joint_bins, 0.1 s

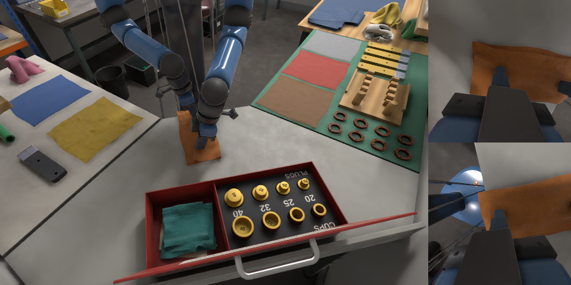R joints -40 -10 97 12 -79 -58, 296 26 17, -3 24 -97, 99 12 0, 0. L joints -19 5 81 13 -80 -66, 452 39 17, 3 -24 -97, -99 -12 -1, 0. Torso joints 767. Base. Camera 947 58 625, -64 4 -77, 8 100 -2

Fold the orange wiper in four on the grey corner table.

127 128 129 127 126 129 54 129 128 129 129 127 127 54 128 128 128 128
